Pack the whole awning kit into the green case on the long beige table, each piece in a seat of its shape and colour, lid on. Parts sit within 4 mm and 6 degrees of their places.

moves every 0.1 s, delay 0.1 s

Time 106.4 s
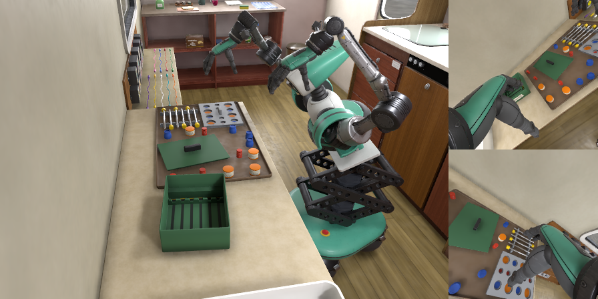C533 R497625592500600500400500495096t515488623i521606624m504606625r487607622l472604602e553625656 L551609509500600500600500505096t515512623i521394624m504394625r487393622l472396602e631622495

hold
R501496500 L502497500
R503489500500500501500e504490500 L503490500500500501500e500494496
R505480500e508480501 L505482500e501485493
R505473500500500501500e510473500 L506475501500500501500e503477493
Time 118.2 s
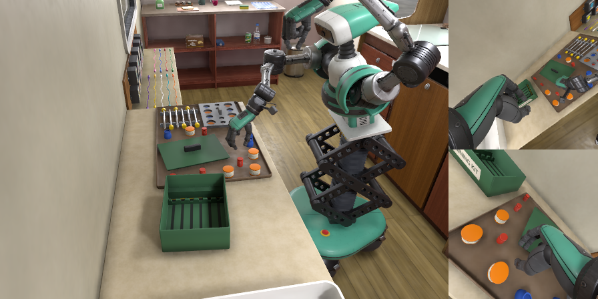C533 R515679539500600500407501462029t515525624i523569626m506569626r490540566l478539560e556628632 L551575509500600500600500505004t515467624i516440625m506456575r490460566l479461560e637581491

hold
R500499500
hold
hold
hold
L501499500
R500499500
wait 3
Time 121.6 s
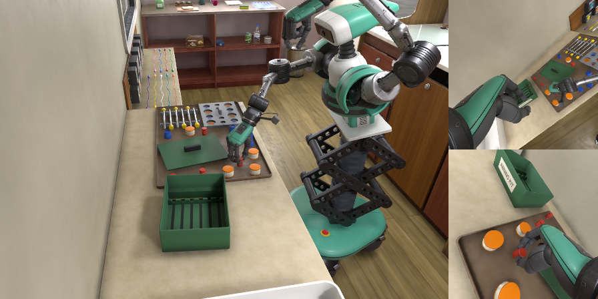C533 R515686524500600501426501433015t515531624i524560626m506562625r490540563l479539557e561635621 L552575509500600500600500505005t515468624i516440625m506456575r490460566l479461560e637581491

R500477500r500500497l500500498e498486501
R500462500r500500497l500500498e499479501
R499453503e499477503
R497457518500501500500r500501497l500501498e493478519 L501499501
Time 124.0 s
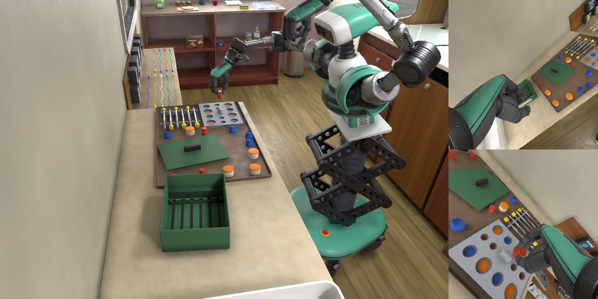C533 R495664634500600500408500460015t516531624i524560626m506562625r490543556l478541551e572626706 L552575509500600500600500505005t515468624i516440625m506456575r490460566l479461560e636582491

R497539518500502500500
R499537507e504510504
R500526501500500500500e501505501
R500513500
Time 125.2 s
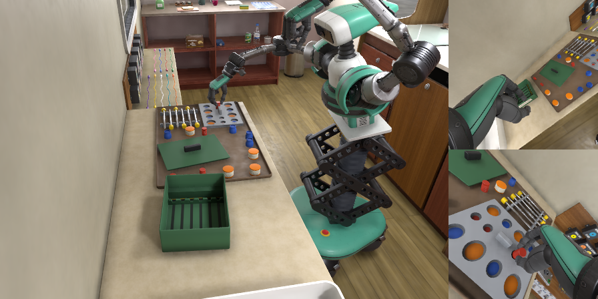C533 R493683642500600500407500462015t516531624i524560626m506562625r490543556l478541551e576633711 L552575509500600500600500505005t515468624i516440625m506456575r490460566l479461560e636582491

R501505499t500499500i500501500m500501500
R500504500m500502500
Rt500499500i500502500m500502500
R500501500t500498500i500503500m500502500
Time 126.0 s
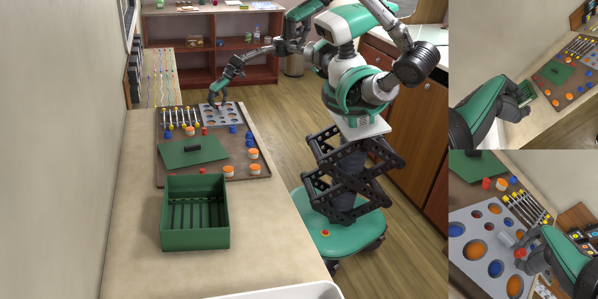C533 R493685642500600500407500462029t515524624i524569626m506569625r490542558l478540553e576634711 L552575509500600500600500505005t515468624i516440625m506456575r490460566l479461560e636582491

R500489498
R498479493r500500502l500501503
R495474478500498500500
R491476463500496500500r500500502l500500503
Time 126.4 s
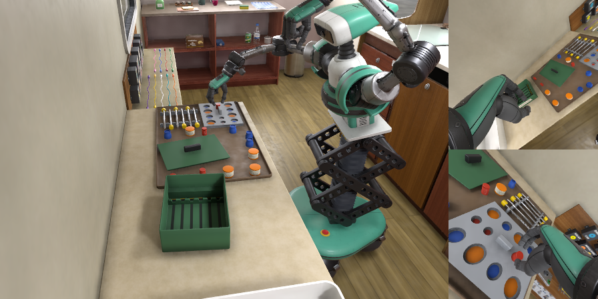C533 R492679640500600500408500462030t515524624i524569626m506569625r490541562l478540557e575632710 L552575509500600500600500505005t515468624i516440625m506456575r490460566l479461560e636582491

R489485454500496500500r500500502e473492469
R487493449500496500500r500500502e473494465
R487498448500496500500r500500502e474497461
R488500448500496500500e476500459
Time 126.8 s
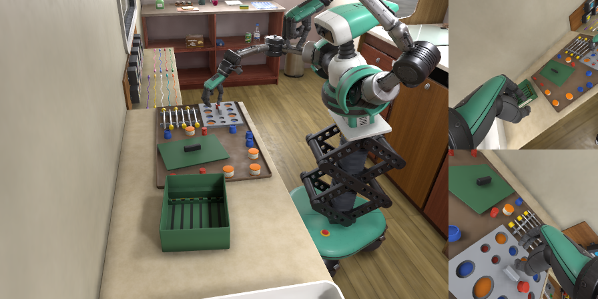C533 R487674619501600500410501456030t515524624i524569626m506569625r490541565l478539559e565629697 L552575509500600500600500505005t515468624i516440625m506456575r490460566l479461560e637581491

R488500448500495501500r500499501e479500457
R488502448500495501500e482501455
R487503449500496501500e486501453
R488507452499496501500e489503454
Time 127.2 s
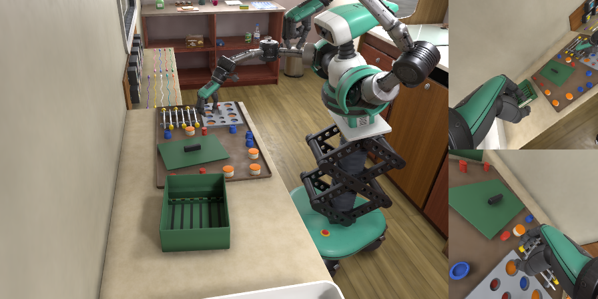C533 R483674599501600501413501450030t515524624i524569626m506569625r490540566l478539559e555629678 L552575509500600500600500505005t515468624i516440625m506456575r490460566l479461560e636582491

R492512465
R495515481500499501500
R497509493
R499503498
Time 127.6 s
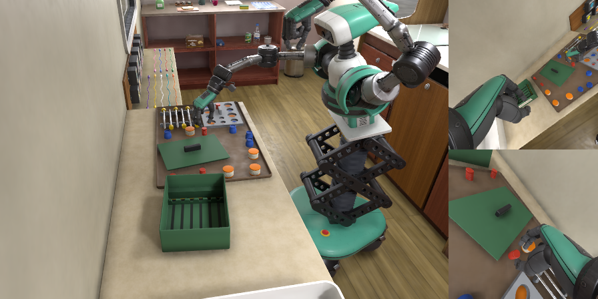C533 R479679583501600501415501447030t515524624i524569626m506569625r490540566l478539559e552631663 L552575509500600500600500505005t515468624i516440625m506456575r490460566l479461560e636582491

hold
hold
R501508501
R500515501t500502500i500496500m500497500
R500515501t500505500i500494500m500495500
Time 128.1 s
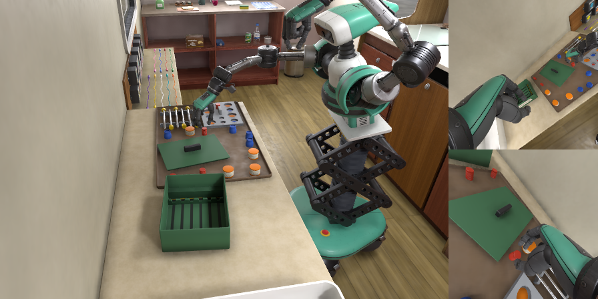C533 R479681583500600501415500447030t515524624i524569626m506569625r490540566l478539559e552632662 L552575509500600500600500505005t515468624i516440625m506456575r490460566l479461560e636582491

R500510500i500494500m500495500
R501507500t500504500i500493500m500495500
R500504500t500504500i500493500m500495500
Rt500504500i499493500m500495500
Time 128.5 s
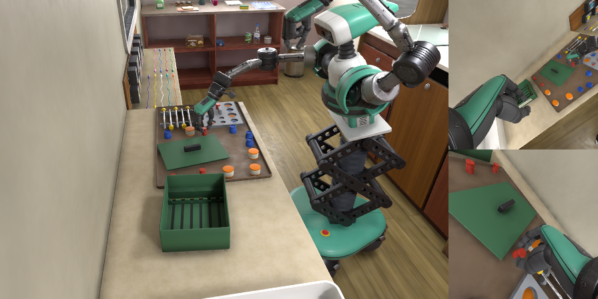C533 R479686583500600501415500447019t515529624i524562626m506564625r490540566l478539559e552635662 L552575509500600500600500505005t515468624i516440625m506456575r490460566l479461560e636582491

Rt500502499i499498499m500499499
Rt501508498i499496498m500497498r500501499l501500499
Rt501514496i499494497m500495497r500500497l501500497
Rt501515496
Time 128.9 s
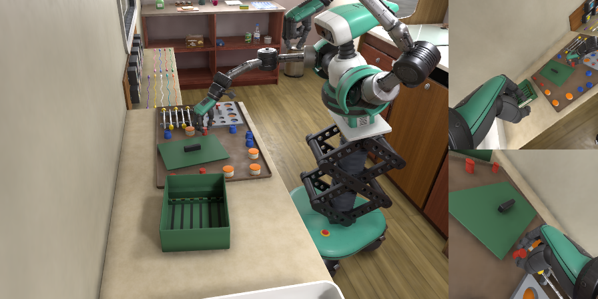C533 R479686583500600501415500447016t515529624i524559626m506561625r490540566l479539559e552635662 L552575509500600500600500505005t515468624i516440625m506456575r490460566l479461560e636582491

Ri498493498m499494498r500500497l501500497
R501495501r500500497
R501485501t502514496r500500497l500500498
R501471505i499492497r500500497l500500498
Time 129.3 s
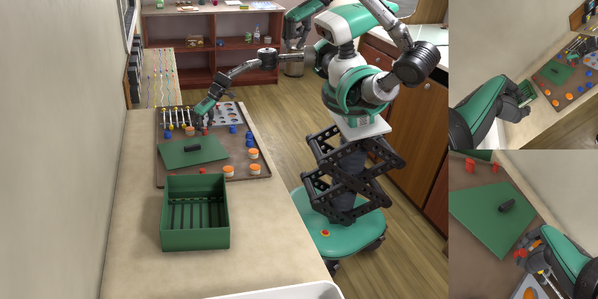C533 R479686583500600501415500447014t515531624i524559626m506561625r490540562l479539556e552635662 L552575509500600500600500505005t515468624i516440625m506456575r490460566l479461560e636582491

R502460514
R505461526r500501497l500501498e504482525
R507471539e507486536
R509484548e511494543
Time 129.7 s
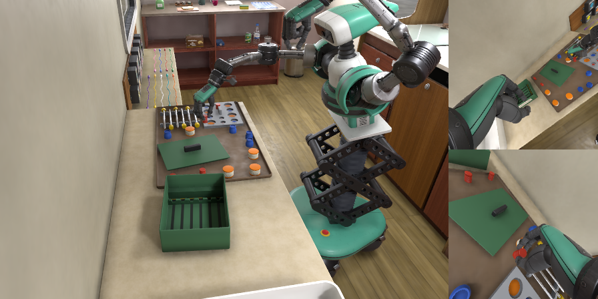C533 R480671589500600501415500447014t515531624i524558625m506561625r490540559l479540553e553629669 L552575509500600500600500505005t515468624i516440625m506456575r490460566l479461560e636582491

R510494552r499501499l500501499e515500545
R510498553e518502544
R510500553e520503541
R510500552r500502499l500501499e522503538
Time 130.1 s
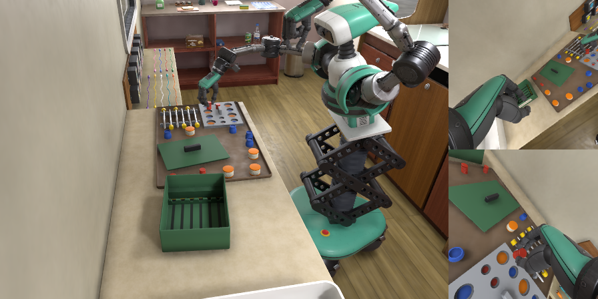C533 R484667611499600500415500447014t515530624i524558625m506561625r490541557l478541552e559628688 L552575509500600500600500505005t515468624i516440625m506456575r490460566l479461560e636582491

R510499552e524502535
R510502553e526503533
R510504552e528504531
R509512548e526506526
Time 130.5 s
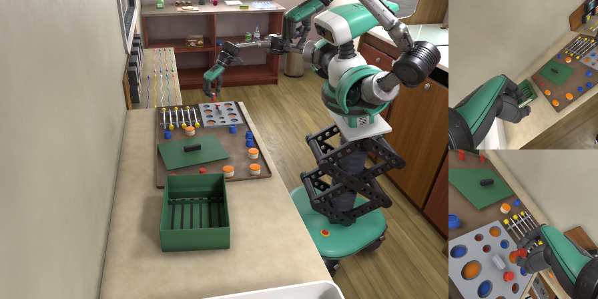C533 R488667634500600500415500447014t515530624i524558625m506561625r490543556l478542551e570629704 L552575509500600500600500505005t515468624i516440625m506456575r490460566l479461560e637581491

R507524540e522508520
R505530528
R503527514
R501518504
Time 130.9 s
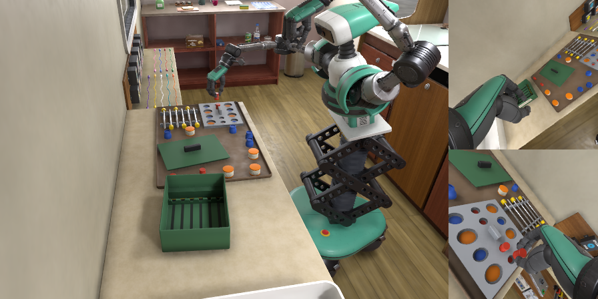C533 R491676651500600500415500447014t515530624i524558625m506561625r490543556l478542551e580632713 L552575509500600500600500505005t515468624i516440625m506456575r490460566l479461560e637582491

hold
R500501500
hold
hold
R500502499
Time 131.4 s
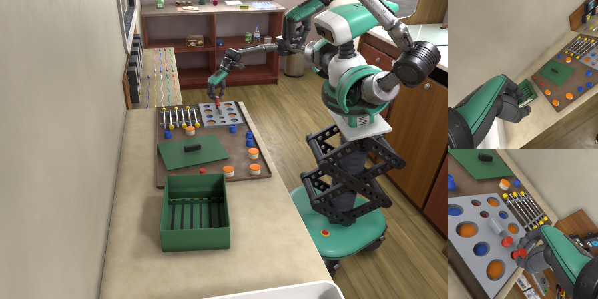C533 R491681652500600501415500447014t515530624i524558625m506561625r490543556l478542551e580634714 L552575509500600500600500505005t515468624i516440625m506456575r490460566l479461560e637581491

R500504499
R500506499
R500507500t501511497i499494498m500495498
R500507500t500504499i500498499m500498499
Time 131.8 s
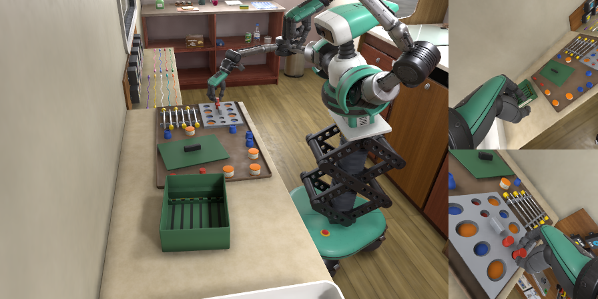C533 R491682652500600501415501447014t515530624i524558625m506561625r490543556l478542551e580634714 L552575509500600500600500505005t515468624i516440625m506456575r490460566l479461560e637581491

R500505500t500499500i500501500m500501500
R500503500t500499500i500501500m500501500
R500502500t500498500i500502500m500502500
Rt500498500i500502500m500502500
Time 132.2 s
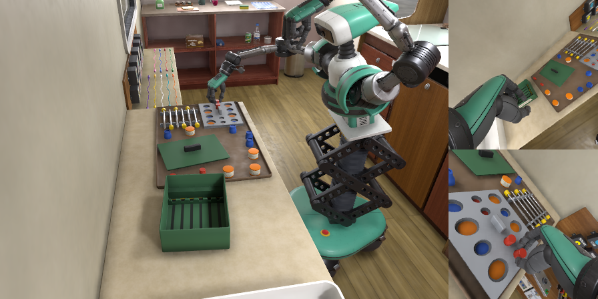C533 R491685652500600501415500447017t515529624i525560626m506563625r490543556l478542551e580635714 L552575509500600500600500505005t515468624i516440625m506456575r490460566l479461560e637581491

Rt500495500i500507500m500506500r500499501l500499501
Ri499508500r500499502
Rt500498500r500498506l500499504
R501498499r500499504l501497505
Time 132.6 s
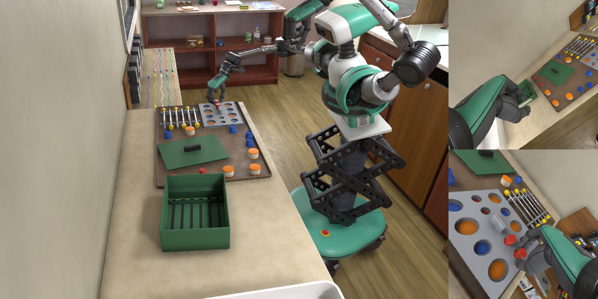C533 R491685652500600501415500447025t514525624i525565626m506567625r490542556l478542551e580635714 L552575509500600500600500505005t515468624i516440625m506456575r490460566l479461560e637581491

R501489498l501498505
R502478495500499500500t501498500i500503500m500502500r500498503l501499504
R506471481500496500500t501493500i500508500m500508500r500498503
R511470467500494500500t500491500i500509500m500510500r500499503
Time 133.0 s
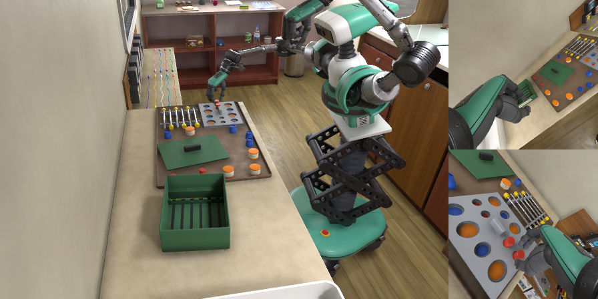C533 R492681651500600501416500446030t515524624i524570626m506569625r490540562l478539557e580634714 L552575509500600500600500505005t515468624i516440625m506456575r490460566l479461560e637581491

R515479456500492500500t500493500l500500501e486491489
R517491450500491500500r500501501e484494486
R517498448500491499500r500501501e482498483
R517499448500491499500r500501501e481499480
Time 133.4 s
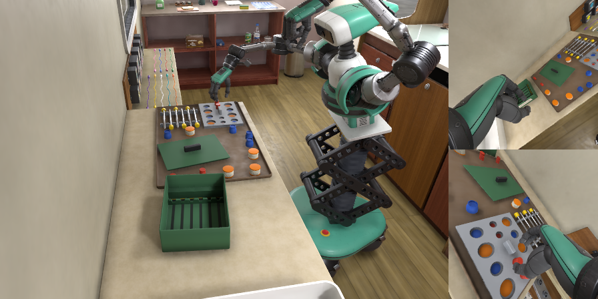C533 R498672633500600501422500437048t515515624i524578626m506579625r490539565l478539559e574631709 L552575509500600500600500505005t515468624i516440625m506456575r490460566l479461560e636582491

R518500448500491500500e481500478
R518499448499491500500e481500476
R518500448499490500500e481500474
R517500448500490500500e481500471
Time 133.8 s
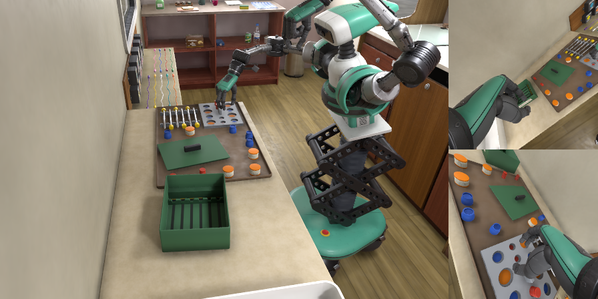C533 R505672611501600501431501427049t515515624i524578626m506579625r490540566l478539559e566631699 L552575509500600500600500505005t515468624i516440625m506456575r490460566l479461560e637581491

R517500448500491500500e482500468
R518500448499491500500e483500467
R518500448499491500500e485500465
R518500448500491500500e486500462
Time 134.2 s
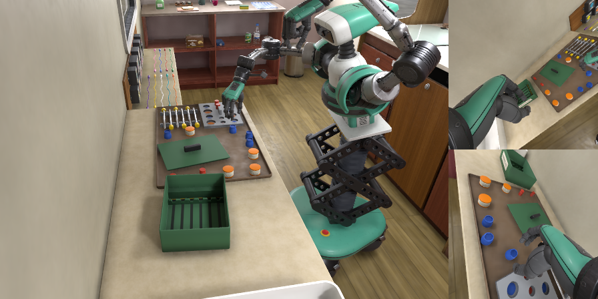C533 R513672588501600501443501418049t515515624i524578626m506579625r490540566l478539559e558630685 L552575509500600500600500505005t515468624i516440625m506456575r490460566l479461560e636581491

R517499448500491501500e488499460
R518500448499491500500e491500459
R517499448499491500500e494500457
R518500449499491500500e496500456
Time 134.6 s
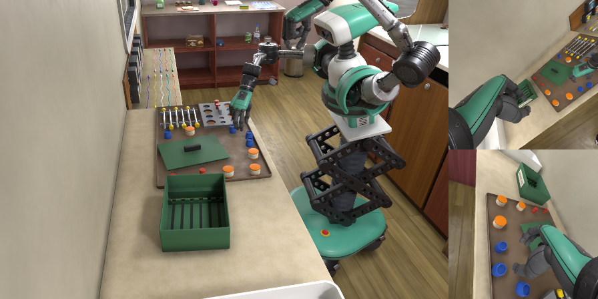C533 R520672565501600501455501411049t515515624i524578626m506579625r490540566l478539559e553630668 L552575509500600500600500505005t515468624i516440625m506456575r490460566l479461560e636582491

R517506450500491501500
R515511454500492501500
R511516468499494500500
R506518484499497500500
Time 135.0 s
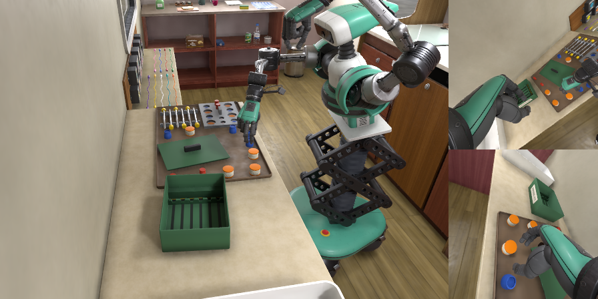C533 R528674543500600501467501406049t515515624i524578626m506579625r490540566l478539559e552631648 L552575509500600500600500505005t515468624i516440625m506456575r490460566l479461560e636582491

R502511495
R500504499
hold
hold
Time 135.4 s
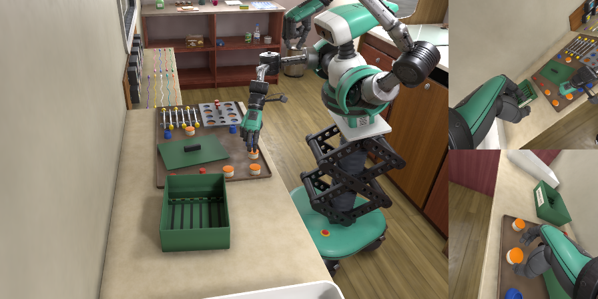C533 R529679539501600501470501405049t515515624i524578626m506579625r490540566l478539559e553634644 L552575509500600500600500505005t515468624i516440625m506456575r490460566l479461560e636582491

R500507501
R499513502t500503500i500497500m500497500
R499514502t500505500i500495500m500495500
R499511501t500505500i500495500m500495500
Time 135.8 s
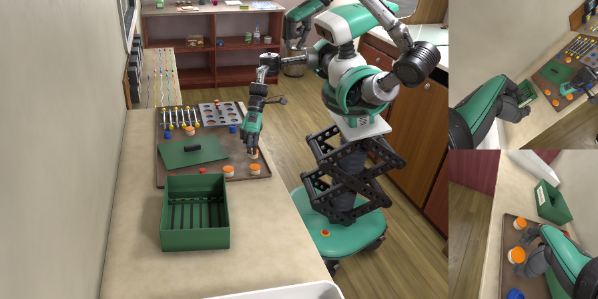C533 R529683539500600501470501405048t515515624i524578626m506579625r490540566l478539559e553636644 L552575509500600500600500505005t515468624i516440625m506456575r490460566l479461560e636582491

R500507500t500504500i500494500m500495500
R500504500t500504500i500494500m500495500
Rt499500500i500497500m500495500
Rt500502500m500499500
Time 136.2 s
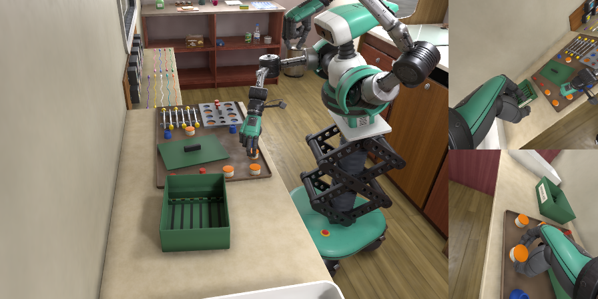C533 R529686539500600500469501405037t515520624i524571626m506572625r490540566l478539559e553638644 L552575509500600500600500505005t515468624i516440625m506456575r490460566l479461560e636582491

Rt501508499i499496499m500498499r500500499l501500499
Rt501514497i499494498m500496498r500500497l501500497
R500499500t501515497i499493498m500494498
R500490502t501515497i499492498m500493498r500500497l501500497e499492502
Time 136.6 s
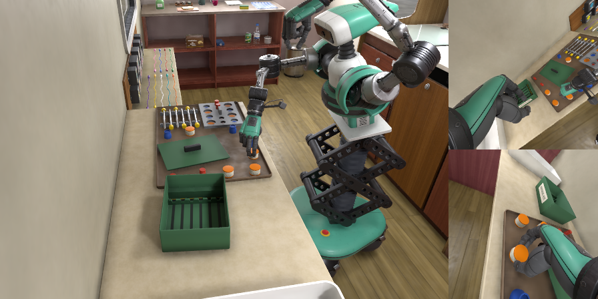C533 R529686539500600501469501405035t515521624i524570625m506571625r490540564l479539557e553638644 L552575509500600500600500505005t515468624i516440625m506456575r490460566l479461560e636582491

R499478505r500500497e498486506
R497469518500502500500l501501498
R494468531500504500500r500500497l500500498
R491477543500506500500
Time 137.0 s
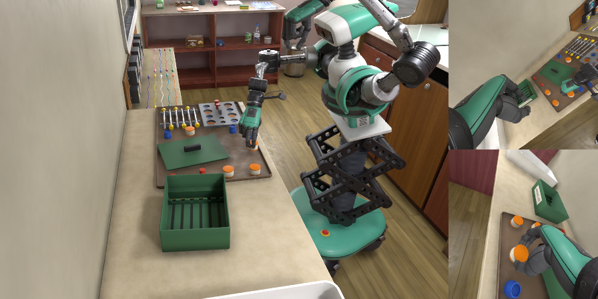C533 R528677544500600500467500405034t515521624i524570625m506571625r490540561l479539555e552633648 L552575509500600500600500505005t515468624i516440625m506456575r490460566l479461560e636582491

R490489550500507500500r500501497l500500498
R489497554500507500500e505497548
R489499554500507499500e508497548
R489499554501507499500r499501499l500501499
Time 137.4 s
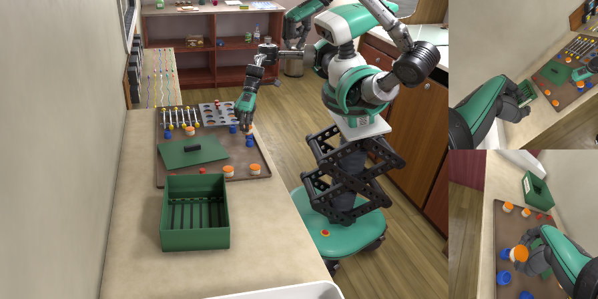C533 R523672566500600500458499409034t515521624i524570625m506571625r491541557l479539552e553631667 L552575509500600500600500505005t515468624i516440625m506456575r490460566l479461560e636582491

R489501554501507499500
R489499553501507500500
R489500554501507500500r500501499l500501499
R489500554500507500500e522499538
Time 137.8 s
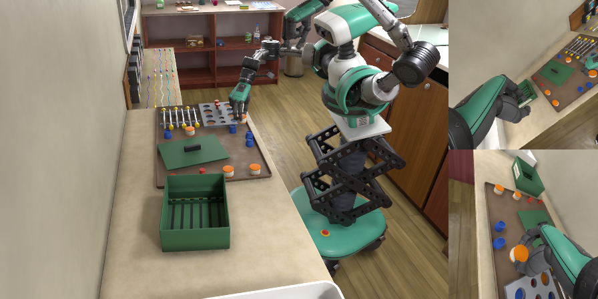C533 R518672589500600500448500414034t515521624i524570625m506571625r490542557l479540552e559631687 L552575509500600500600500505005t515468624i516440625m506456575r490460566l479461560e636582491

R489499553500507500500e524497536
R489499553500507500500e524499532
R490500553501507499500e525501530
R489500553501507499500e525500526
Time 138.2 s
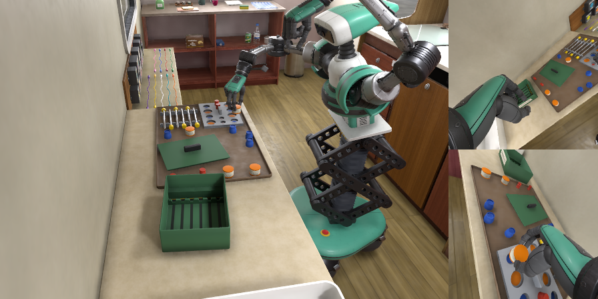C533 R514672613500600500440500420034t515521624i524570625m506571625r490542556l478541551e569631703 L552575509500600500600500505005t515468624i516440625m506456575r490460566l479461560e637582491

R489499553500507500500e526499524
R490500553500507500500
R490502553501507500500
R489508550501506500500 L500499500
